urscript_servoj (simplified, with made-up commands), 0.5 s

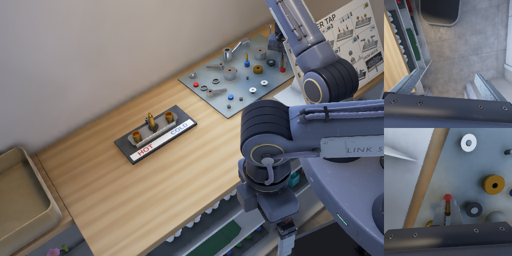R joints 82 35 -34 93 38 43 2, -58 -632 43, 0 0 -100, 70 -71 0, 8. L joints -27 17 -3 85 -17 87 27, 427 127 382, 0 0 -100, 0 100 0, 110. Torso joints 570. Base. Camera 591 428 974, -15 -69 -71, -93 35 -14
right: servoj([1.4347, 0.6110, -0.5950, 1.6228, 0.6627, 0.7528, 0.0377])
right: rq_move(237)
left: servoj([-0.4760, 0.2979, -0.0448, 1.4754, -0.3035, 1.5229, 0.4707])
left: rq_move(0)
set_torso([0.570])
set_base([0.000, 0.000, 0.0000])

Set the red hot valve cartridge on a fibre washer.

right: servoj([1.3278, 0.5287, -0.6435, 1.6266, 0.5735, 0.8063, 0.1131])
right: rq_move(255)
set_base([0.000, 0.000, 0.0005])
